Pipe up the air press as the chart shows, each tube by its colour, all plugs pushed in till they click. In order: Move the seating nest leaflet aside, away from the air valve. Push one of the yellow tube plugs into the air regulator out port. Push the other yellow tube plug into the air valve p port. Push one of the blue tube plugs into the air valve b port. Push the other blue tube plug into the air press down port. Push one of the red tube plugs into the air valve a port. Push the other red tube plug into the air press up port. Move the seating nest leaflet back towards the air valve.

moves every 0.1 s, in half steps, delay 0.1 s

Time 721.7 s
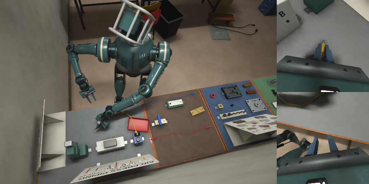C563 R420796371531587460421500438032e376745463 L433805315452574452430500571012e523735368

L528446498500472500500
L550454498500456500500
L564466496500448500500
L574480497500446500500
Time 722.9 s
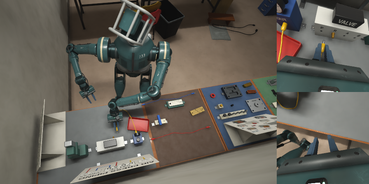C563 R420796372531587460421500438032e376745463 L474794312513574434402500480012e536727361

L512514480
hold
hold
hold
L504500486502498502500
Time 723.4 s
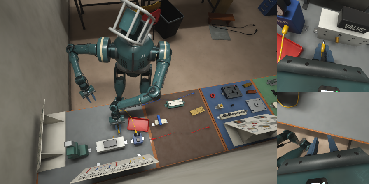C563 R420796372531587460421500438032e376745463 L477797309514574434402500479012e537728361

L508500474
L506500476
L504500482
L502500484
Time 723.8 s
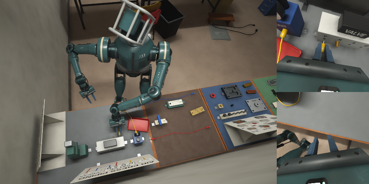C563 R420796371531587460421500438032e376745463 L478797305515574435402500478012e537729361

L504500484
L504498488
L502498490
hold
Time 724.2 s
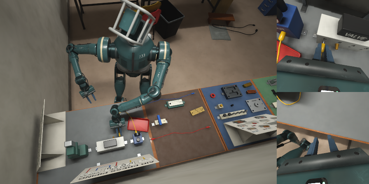C563 R420796372531586460421500438032e376745463 L478797303514575435402500478012e537729361

hold
L506498478
L508498466
L510498460
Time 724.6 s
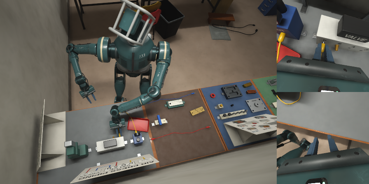C563 R420796372531586460421500438032e376745463 L479797302515576436402500478012e537729361

L512500454
L512500450
L512500450
hold
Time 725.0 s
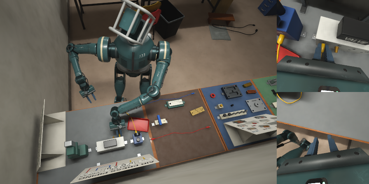C563 R420796372531586460421500438032e376745463 L479797300515577438403501478012e536729361

hold
L508498470490500500500
L506498482
L502498494
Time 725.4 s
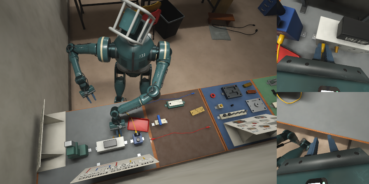C563 R420796372531586460421500438032e376745463 L479797300515577437403501478012e536729361

L500498502
L500498504
hold
hold
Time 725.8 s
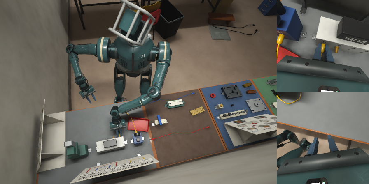C563 R420796371531587461421500438032e376745463 L479797300514575435402500478012e537729361

L500496502498500498513
L500494502
L498480516500502500500
L498464532500508500500
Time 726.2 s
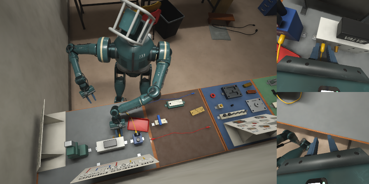C563 R420796372531586460421500438032e376745463 L479796301515574435402500478025e537729361

L514454544500518500500e552454482
L532456550502530498508
L548464550502534498500
L556470548502536500500
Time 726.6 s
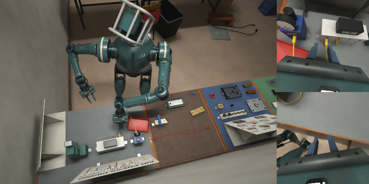C563 R420796372531586460421500438032e376745463 L483787311504574433400501495033e548720357

L560476548504536500500
L562478548504536498500
L562480546502536498500
L564482546502536498500e602466529
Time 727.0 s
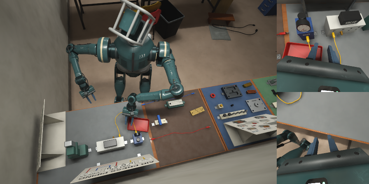C563 R420796372531586460421500438032e376745463 L496781321487575436402501522033e571712358

L564482546502538498500e602466539
L562482546502536498500e602474547
L562484548504536500500e598478557
L562484550504536500500e593472565
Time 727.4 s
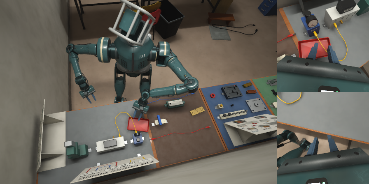C563 R420796372531586460421500438032e376745463 L512776332468576444414501551033e599705369

L562488552502536498500e591484573
L560490554502536498500e591504583
L558494558502536500500e585514591
L556498562502536500500e575524597
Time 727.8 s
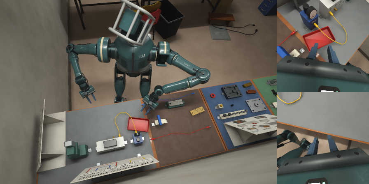C563 R420796372531586460421500438032e376745463 L524774342456577454428501570033e614704382

L549502566502536498500e563532596
L543510572502538498500e551534594
L529522576502538498500e537534578
L517534576502538498500
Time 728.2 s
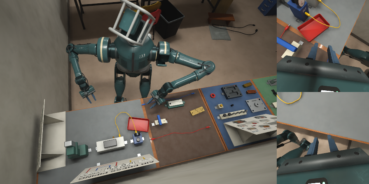C563 R420796372531586460421500438032e376745463 L535776359445578470453500588033e630712407

L509546574502536498500
L501552570500534500500
L488556544500522500500e496520492
L482552516
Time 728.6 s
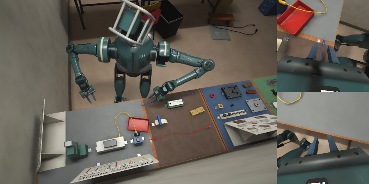C563 R420796372531586460421500438032e376745463 L535787373440578483474500596033e632716411

L486532502
L494510500
hold
hold
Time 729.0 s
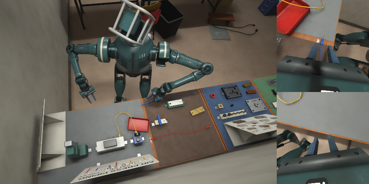C563 R420796372531587460421500438032e376745463 L533791374440579484474500597033e630718407

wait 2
L502500498
hold
L502500498
hold
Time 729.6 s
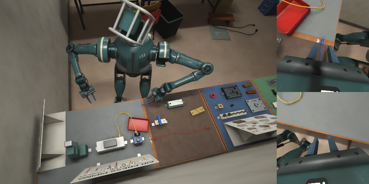C563 R420796372531587460421500438032e376745463 L534791373440579484474500597033e630718407

hold
hold
L488524496502500496500
L476550492502500492500
